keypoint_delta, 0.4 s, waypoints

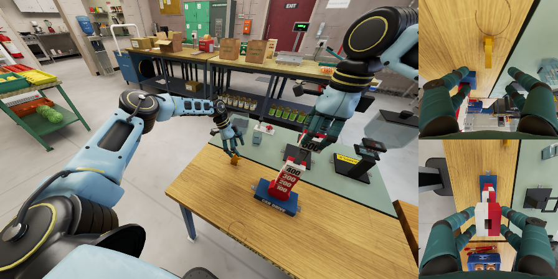R 279 241 286, 1 100 0, 51 -1 86, 36, tips 18 -26 130, 19 26 131, -19 26 131, -19 -27 131. L 131 473 474, 48 85 -23, 42 0 91, 63, tips 18 40 131, 19 -40 131, -19 -40 131, -19 40 131. Base. Camera 1345, 0 66 75, 100 0 0

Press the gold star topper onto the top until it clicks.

R501503499507500513492501488t500517495i500473490m500473490r500526491 L501509500498501495502501503t500498500i500502500m500502500r500498500 B500500500
